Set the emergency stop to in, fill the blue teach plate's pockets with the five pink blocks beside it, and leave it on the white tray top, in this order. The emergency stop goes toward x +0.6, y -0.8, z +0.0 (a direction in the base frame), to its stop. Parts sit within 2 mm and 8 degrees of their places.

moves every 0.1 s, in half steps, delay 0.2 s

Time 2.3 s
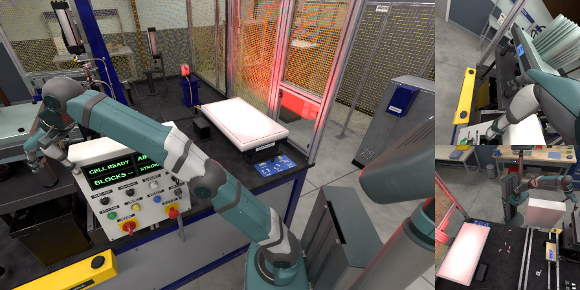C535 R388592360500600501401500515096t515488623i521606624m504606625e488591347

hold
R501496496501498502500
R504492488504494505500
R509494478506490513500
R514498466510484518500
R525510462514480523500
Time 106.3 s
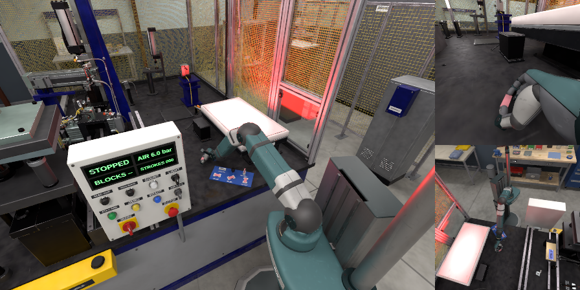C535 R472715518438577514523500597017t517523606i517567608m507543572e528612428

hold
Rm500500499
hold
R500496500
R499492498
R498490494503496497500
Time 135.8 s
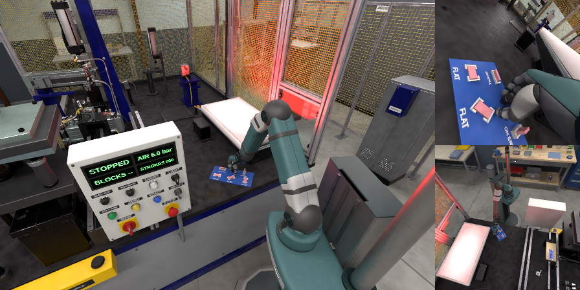C535 R519710483500600500469500595029t515525624i524569625m506568625e546582413

Rt501515496i499493498m500494498
Rt502521494i499490498m500490497
Rt502518494i499491498
Rt501511497i499495499m500496499
R500498500t500503500i500498500m500499500
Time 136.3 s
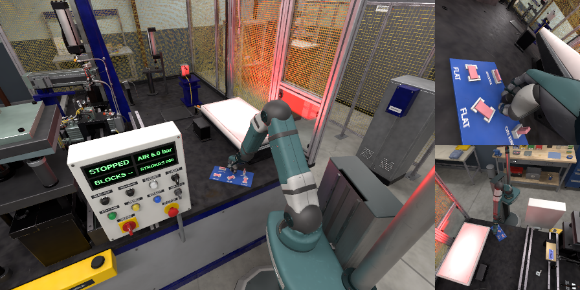C535 R519710483500600500469500595012t516536622i523563624m506562623e546582413

Rt500499501i500499500m500501501
Rt500497501i500501500m500502501
R500498500t500499500i500499500m500500501
Rt500499500
Rt500499500i500499500
Rt500498501m500501500
hold
Rt500502500i500498500m500499499
Rt501509497i499495499m500495498
Rt501517495i499491498m500492497
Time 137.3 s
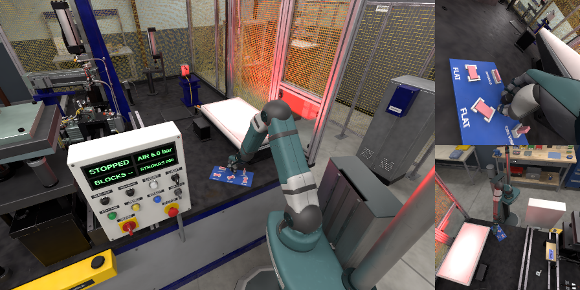C535 R519710483500600500469500595018t515532624i524564625m506564625e546582413

Rt501516494i499491497m500492497
Rt501517494i499490497m499492497
Rt502518492i498489496m499492496
Rt502520492i498488496m499491496
Rt502522491i498487496m500490496
Ri498486496
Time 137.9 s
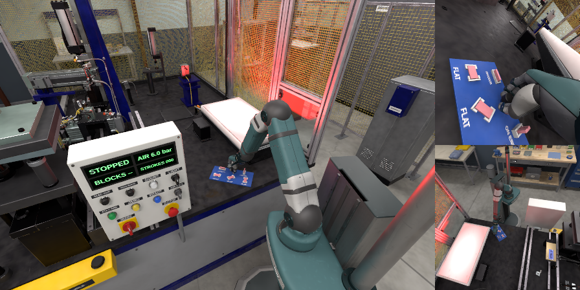C535 R519710483500600500469500595010t516537623i524562625m506560624e546582413

Rt502524490m500490496
Rt503527487i497484494m499488494
Rt503529486i497483494m499487494
Rt503530486m499486494
Rm500487494
hold
Ri497482493
R500494500
R499490498
R499484498
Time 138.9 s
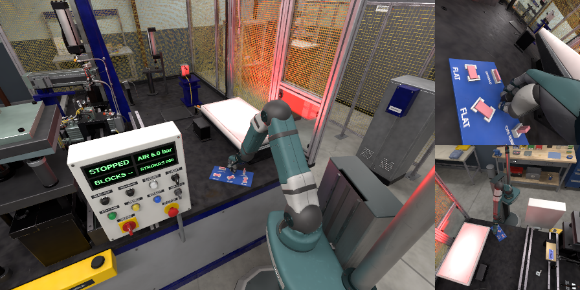C535 R519710483500600500469500595008t516537623i525561625m507558625e546582413

R499478498
R500476500
R500474500
R498480501
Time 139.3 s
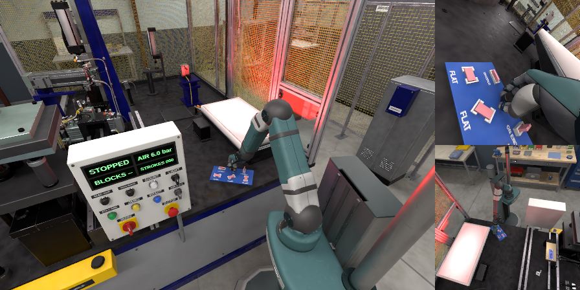C535 R519707483500600500469500595008t516537623i526561625m507558624e547581411

hold
hold
hold
R499496498
